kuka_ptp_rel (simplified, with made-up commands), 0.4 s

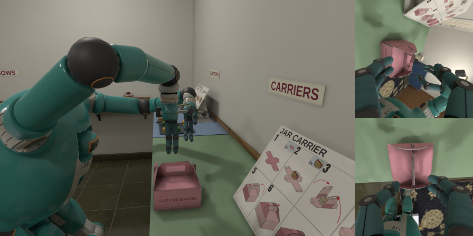R joints 142 63 -103 104 117 -83 152, 474 -144 194, 1 -8 -100, 3 -100 8, 59, tips 0 -38 146, 12 37 147, -12 38 147. L joints 87 46 -39 79 -63 70 -40, 570 -10 200, -8 -87 -49, 15 -50 85, 85, tips 0 51 145, 12 -50 147, -12 -51 146. Torso joints 411. Base. Camera 432 -804 471, 10 96 -26, 99 -10 -1

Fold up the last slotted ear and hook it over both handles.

R: PTP_REL {A1 1.19, A2 0.54, A3 0.84, A4 0.32, A5 1.05, A6 -1.48, A7 0.34}
R: GRIP(59.4)
L: GRIP(85.1)
